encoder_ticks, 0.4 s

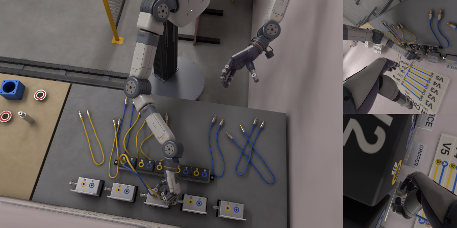R joints 28 50 -11 61 -11 -44 -6, 583 -758 60, -9 -89 -44, 100 -10 0, 11, tips 18 28 107, 17 66 108, 6 42 72, -10 40 64, -22 39 58. L joints 116 5 -118 87 39 19 -42, 540 -249 331, 55 -84 2, 71 48 52, 96, tips 15 12 123, 21 -106 124, 4 -106 125, -13 -107 122, -28 -104 102. Torso joints 708. Base. Camera 679 -779 1184, -27 28 -92, 74 67 -1
2361,2615,1923,2740,1926,1542,1975,11,18,28,107,17,66,108,6,42,72,-10,40,64,-22,39,58,3373,2101,704,3035,2488,2263,1569,96,15,12,123,21,-106,124,4,-106,125,-13,-107,122,-28,-104,102,708,0,0,2048

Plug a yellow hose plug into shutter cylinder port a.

2332,2620,1933,2819,1932,1479,1976,47,15,4,123,14,96,125,6,44,79,-10,40,66,-22,39,58,3373,2103,705,3038,2488,2262,1568,96,15,12,123,21,-106,124,4,-106,125,-13,-107,122,-28,-104,102,708,0,0,2048
